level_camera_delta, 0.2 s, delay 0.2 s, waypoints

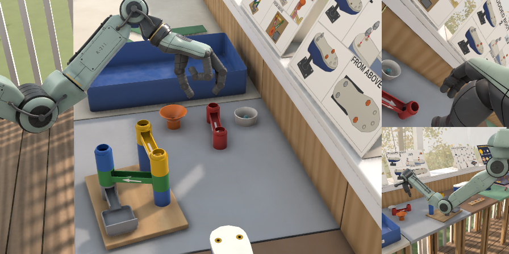R 11 679 1211, 19 94 -28, 97 -23 -9, 50, tips 20 21 148, 31 91 150, 8 91 149, -13 48 80. Base. Camera 857, -2 55 84, 100 3 0

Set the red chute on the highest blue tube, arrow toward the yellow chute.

R521526520494493507499t500500500i500501500m500501500r500500500
